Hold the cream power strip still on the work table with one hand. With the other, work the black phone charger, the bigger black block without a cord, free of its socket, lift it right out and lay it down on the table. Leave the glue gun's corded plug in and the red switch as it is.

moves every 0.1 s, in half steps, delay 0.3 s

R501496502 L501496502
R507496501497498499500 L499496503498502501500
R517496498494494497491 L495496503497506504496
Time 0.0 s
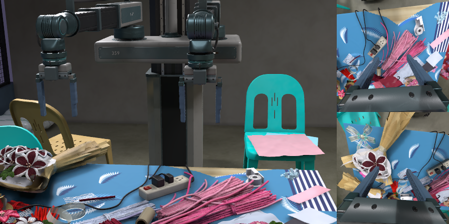C515 R419583555500600501599500488080e425520579 L519583535500600501599500489080e522520559

R537494493489488492500 L489496504493514508500
R561492487483482489483 L482494505489522513497
R583490482474474487500 L477492508485530518500
R598484479469470485491 L471488509481536519497
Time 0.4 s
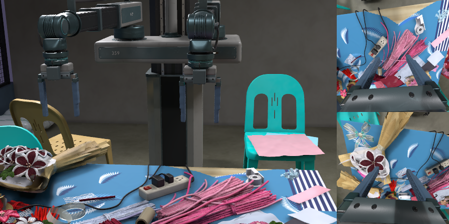C515 R421583554502600498600498491077e426520580 L518583535498600499599502486076e522520560

R604478478466468484500 L469484510478538519500
R606472477463468486492 L469480510476538518496
R606468477462468489500 L471478509473538517500
R606462477460470490491 L470476507473536517496
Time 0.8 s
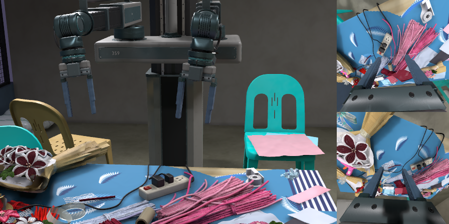C515 R439581550513597481599489511054e434520586 L513582536484598490592511463070e525520566

R603458476460470490500 L470472507472536515500
R604454478459472492494 L469470510469536515500
R598452479460474494500 L472468511470532512500
R588452482464478497500 L475470509472528511497
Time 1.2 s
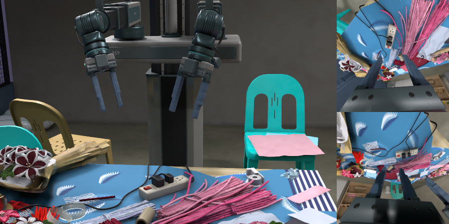C515 R461575545527588460592488536037e445519594 L506578538468592478578512438062e528519575

R566462487471484497500 L479474507478522510500
R544472492480490497500 L484480504485514506500
R523482496490494499500 L492488502492506502500
R509490500495498498497
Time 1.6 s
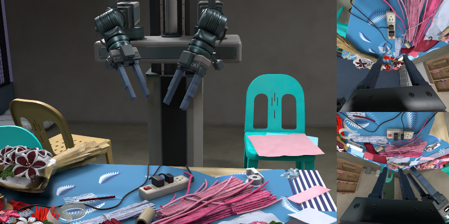C515 R480566540538574445584497554031e456520600 L501572539455583468561503421059e531520583

L499496503
R499496503500500500500
hold
hold
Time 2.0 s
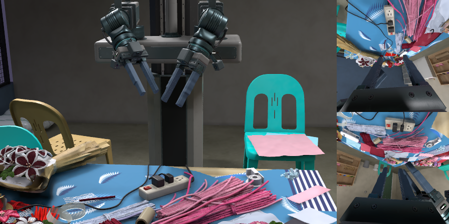C515 R485564539541570441582500557031e460520601 L499571539452581466558500418059e531520585

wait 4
R499496503
hold
hold
R499498503 L501498502
R499506503e498510501 L501506502e502510499
R499518503e498524501 L499518503e502524499
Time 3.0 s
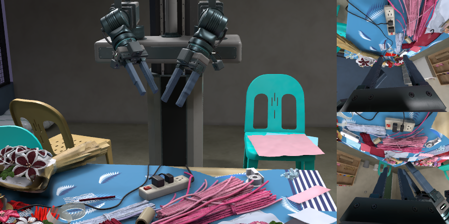C515 R485564539541570441582500557028e460520601 L499571539452581466558500418059e531520585

R501532502e500536500 L499532503e502536499
R501542502e501542497 L499542503e498542496
R501552502e502546495 L501552502e497546495
R499554503e502546495 L501554502e496546493
R499552503e500546496 L500552500e497546495
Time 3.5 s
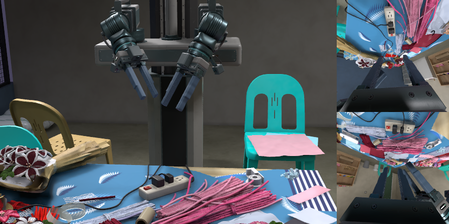C515 R484568539541570441582500557028e460523601 L499575539452581466558500418059e531523585

R501550502e501546497 L499552503e498546496
R501548502496500497500e501546497 L499550503497502504500e499546498
R501550502e501546497 L499550503e499546498
R499550503e499546498 L500550500e501546497
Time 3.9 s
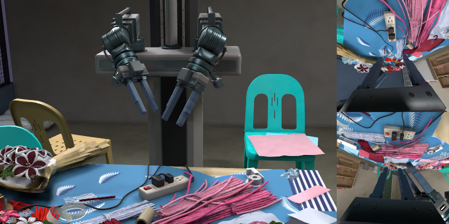C515 R484578539540571442582500557028e460534601 L500585539453582467558500418059e531534585

R499548503e499546498 L501550502e499546498
R499550503e499546498 L501550502e499546498
R501550502e501546497 L501552502e497546499
R500550500e501546497 L500550500e497546499
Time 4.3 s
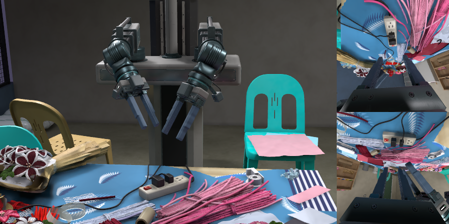C515 R485588539540571442582500557028e460543601 L499595539453582468557500418059e531543584

R500548500e499546498 L499548503e498546501
R499548503e499546498 L499550503e498546501
R499548503e500546500 L501550502e499546498
R499544503e498546501 L500546500e500546500
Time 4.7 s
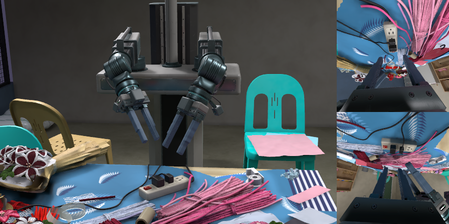C515 R485598539540571442582500557028e460553601 L500605539453582468557500418059e531553584

R501534502e497544504 L501536502e505544504
R501520502e496530502 L499522503e503530505
R498506501
hold
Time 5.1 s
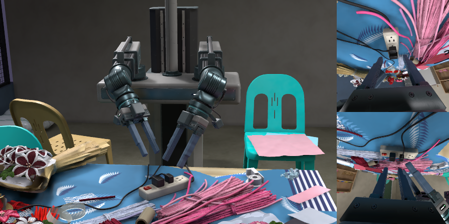C515 R484608539540571442582500557028e460563601 L500615539453582467557500418059e531563584

hold
R501496502
hold
R501498502 L501498502
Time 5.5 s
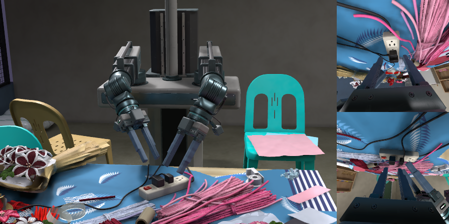C515 R484611539541570441582500557028e459567601 L499618539452581467557500418059e531567585

R499508503e499512498 L501508502e500512500
R499524503e500528500 L501524502e500528500
R500540500e501542497 L500540500e497542499
R500546500e501546497 L500546500e497546499
R501544502e499548498 L498544501e498548501
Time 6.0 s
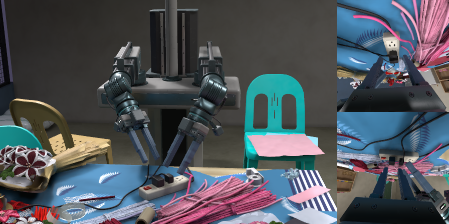C515 R484613539541570441582500557028e460568601 L500620540452581467557500418059e531568585

R499534503e500538500 L499534503e501538502
R499516503e500520500 Le501520502
Re499504498 L501500502
hold
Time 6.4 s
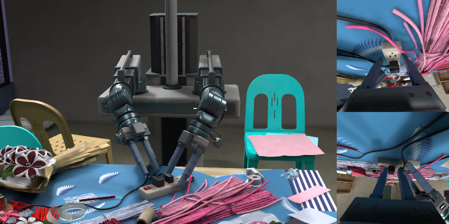C515 R485622539541570441582500557028e460577601 L499629539452581467557500418059e531577585

hold
R503496489 L500496500500500500460
R507496480 L502496499500500500460
R512496473 L502498499500500500460
R515496474
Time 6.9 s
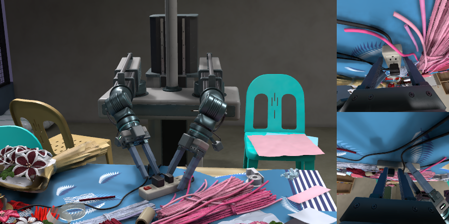C515 R484624539541570441582500557028e459580601 L499631539452581467557500418059e531580585

R518496474
R518496479 L499496503500500500460
R512496484 L499496503500500500490
R507496492 L499496503500500500490
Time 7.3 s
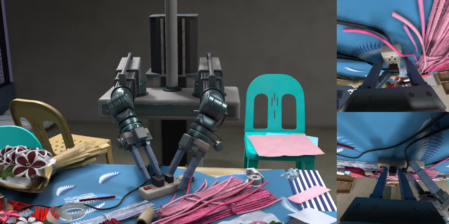C515 R487624534541570441582500557028e461580596 L500631539452581467557500418049e532580584

R503496496 L501496502500500500490
hold
R499496503500502500472
R499496503
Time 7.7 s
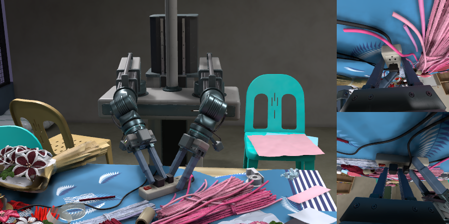C515 R489624530541570441582500557028e464580593 L500631539452581467557500418045e532580585

hold
hold
hold
R500494500499500498500 L498498501
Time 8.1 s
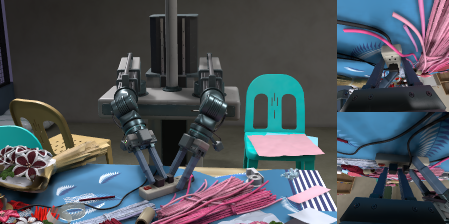C515 R489624530540570441583500556024e464580593 L500631539452581467557500418045e532580585

L498500501501500497500
R501490502496500497500 L499502503503500496500
R501486502495500496500
R501484502493500495500 L501504502503500494500
R499486503494500497500 L499506503
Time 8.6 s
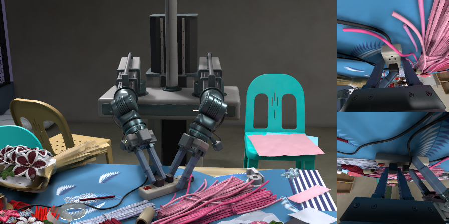C515 R489624530541570441582500557023e464580592 L500631539452581467557500418045e531580584

R498484501494500497500
R500482500493500495500
R500482500492500493500 L501504502
R501480502492500493500 L501504502503500496500
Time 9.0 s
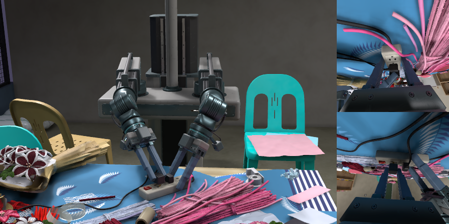C515 R489621530542566438583500556023e463580594 L500631539452581467557500418045e531580584

R498482501493500495500 L501502502501500497500
R501482502493500495500 L499500503
R501484502494500497500 L499500503500500500500
R501488502495500498500 L499498503
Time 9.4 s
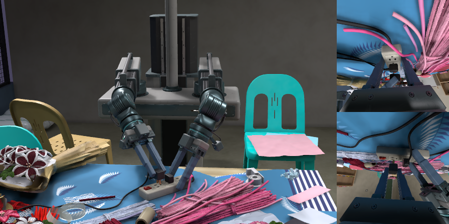C515 R489618530545561434583500556023e462580596 L500631539452581467557500418045e531580584

hold
hold
hold
hold
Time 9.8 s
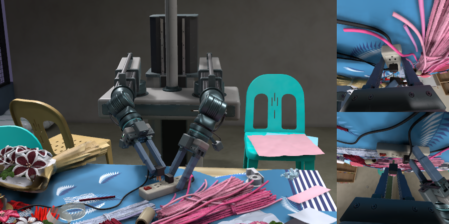C515 R489615530546557432583500556023e461580598 L500631539452581467557500418045e531580584

hold
R502498499
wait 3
R499496503496498502500
R496492505490496508500
R490492508485492518500
R486492512480490529500
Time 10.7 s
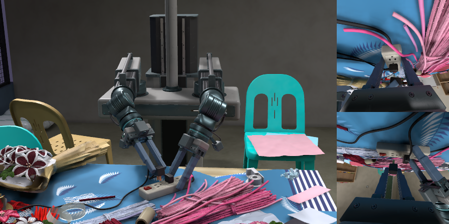C515 R490615530546557432582501557023e461580598 L500631539452581467557500418045e531580584

R484494516473486542500
R479494520468484554500
R476496522467480566500
R472496524469478572500
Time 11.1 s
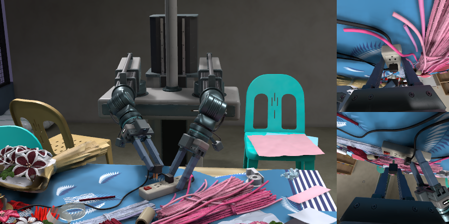C515 R487614532542555428577520560023e461580601 L500631539452581467557500418045e531580584

R471498523473478576500
R472500524479478578500
R472504524484478579500
R470506523489478579500
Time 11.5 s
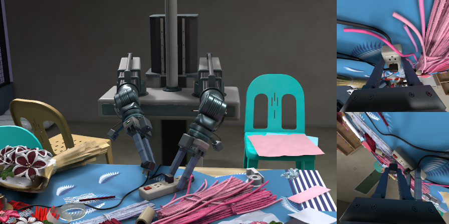C515 R482614536527554421547565560023e464580610 L500631539452581467557500418045e531580584

R470512523497476579500
R470518523506476579500
R470524523513474577500
R470526525519472576500
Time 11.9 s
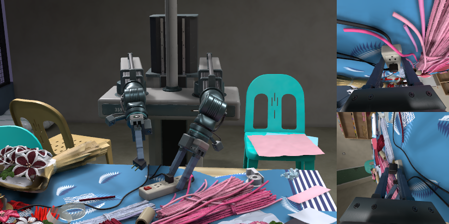C515 R476615541509556418493583556023e468580617 L500631539452581467557500418045e531580584

R469526526523468572500
R468526524527466567500
R469526522529468562500
R472524520530470554500
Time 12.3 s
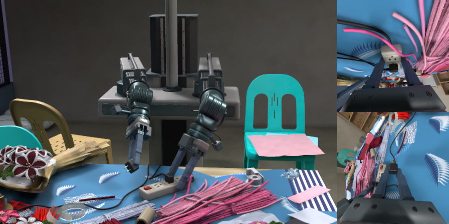C515 R470620546491565424441558556023e472580619 L500631539452581467557500418045e531580584

R478520519527472542500
R483516514523476530500
R487512509517484518500
R492506507510492510500
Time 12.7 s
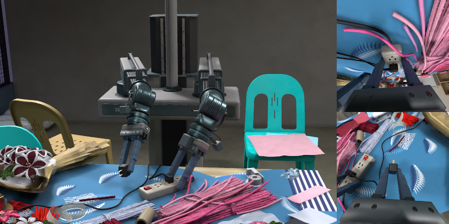C515 R464626551479573435413516546023e474580617 L500631539452581467557500418045e531580584

R497502504506496506500
hold
hold
hold
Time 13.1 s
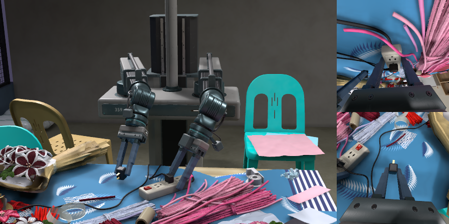C515 R461628553476577441408500538023e474580615 L500631539452581467557500418045e531580584

R500504500504500498500
R500508500507500496500
R498510501509500495500
R499508503507500496523 L499498503500500500514
R501504502
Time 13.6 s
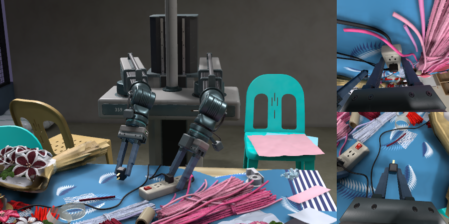C515 R462628553476578442407499537023e474580614 L500631539452581467557500418045e531580584

hold
hold
hold
hold
